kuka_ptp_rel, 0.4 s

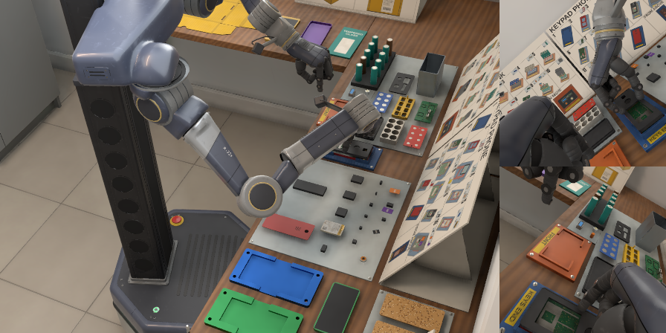R joints 25 54 -62 78 77 -77 -29, 490 -8 803, -19 8 -98, 32 95 2, 22, tips 15 19 125, 15 68 125, 7 44 64, -10 43 56, -22 42 51. L joints 69 75 -104 136 26 -53 57, 411 115 879, 28 -14 -95, -85 42 -31, 0, tips 21 -44 81, 17 -47 124, 6 -44 74, -10 -40 66, -22 -38 59. Torso joints 480. Base. Camera 439 -1351 1992, -11 72 -69, 99 10 -6

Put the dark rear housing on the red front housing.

R: PTP_REL {A1 -0.10, A2 0.06, A3 0.12, A4 -0.54, A5 0.11, A6 0.03, A7 -0.45}
R: GRIP(7.3)
